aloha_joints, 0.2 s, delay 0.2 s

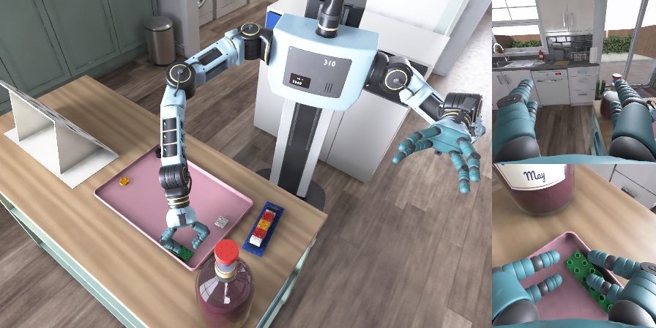R joints 77 38 -104 63 -72 23 -112, 685 -195 802, 57 41 -72, 58 -81 0, 32, tips 19 -24 109, 19 24 109, -19 24 109, -19 -24 109. L joints 12 63 19 132 -121 49 -71, 528 292 1214, 95 -30 -7, -31 -95 -6, 112, tips 19 66 131, 19 -66 131, -19 -66 131, -19 66 131. Torso joints 654. Base. Camera 1054 50 1660, -65 -17 -74, -32 94 6
[0.212, 1.093, 0.326, 2.305, -2.116, 0.862, -1.238, 1.00, 0.019, 0.066, 0.131, 0.019, -0.066, 0.131, -0.019, -0.066, 0.131, -0.019, 0.066, 0.131, 1.350, 0.660, -1.816, 1.100, -1.263, 0.401, -1.959, 0.29, 0.019, -0.024, 0.109, 0.019, 0.024, 0.109, -0.019, 0.024, 0.109, -0.019, -0.024, 0.109, 0.654, 0.000, 0.000, 0.000]

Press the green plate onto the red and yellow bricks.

[0.214, 1.094, 0.325, 2.305, -2.115, 0.863, -1.238, 1.00, 0.019, 0.066, 0.131, 0.019, -0.066, 0.131, -0.019, -0.066, 0.131, -0.019, 0.066, 0.131, 1.451, 0.738, -1.976, 1.315, -1.449, 0.306, -1.677, 0.29, 0.019, -0.025, 0.109, 0.019, 0.024, 0.109, -0.019, 0.024, 0.109, -0.019, -0.024, 0.109, 0.653, 0.000, 0.000, 0.000]
